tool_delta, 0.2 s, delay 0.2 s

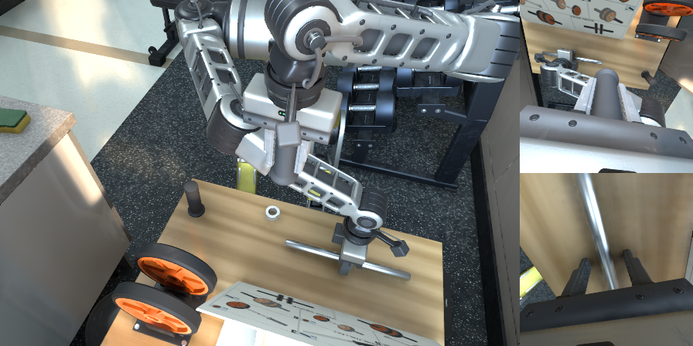R 207 749 356, 0 100 0, -30 0 -95, 53. L 42 382 335, 0 100 0, -94 0 35, 32. Base. Camera 763, 1 78 63, 100 -1 0

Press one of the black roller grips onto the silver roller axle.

R500500500500500500447 L500500500500500500490 B500500500
